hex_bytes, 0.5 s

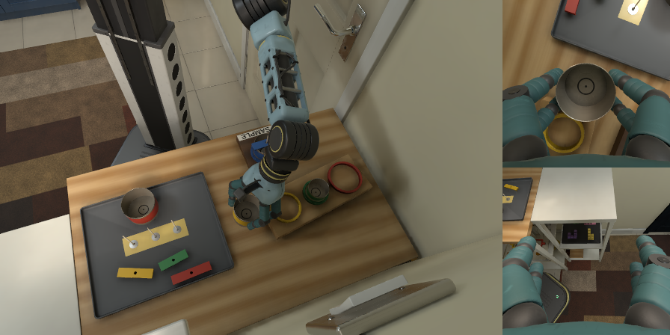R -732 485 365, 30 65 -70, -93 5 -35, 112, tips 19 -66 131, 19 66 131, -19 66 131, -19 -66 131. L 31 637 215, -31 92 -26, -64 0 77, 49, tips 19 32 131, 19 -33 131, -19 -34 131, -19 33 131. Base. Camera 734, 6 89 45, 100 -6 0

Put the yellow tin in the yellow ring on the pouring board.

8008008008008008000008008008008008008008008008008008008004BD63C76891480558BB198018308068007A78158007A880C80084E815800800800
